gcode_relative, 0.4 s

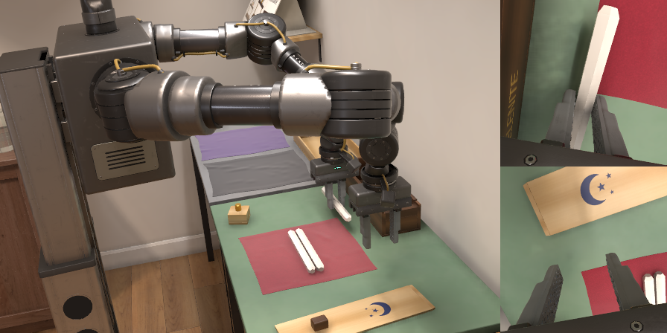R 502 -304 120, 0 0 -100, -100 6 0, 47. L 534 2 49, 0 0 -100, -100 4 0, 19. Base. Camera 41 -1227 749, 20 89 -40, 96 -27 -10

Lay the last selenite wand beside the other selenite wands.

T2 G91 G1 X-59.6 Y-58.7 Z5.0 A-0.1 B0.0 C-0.5 S13.7
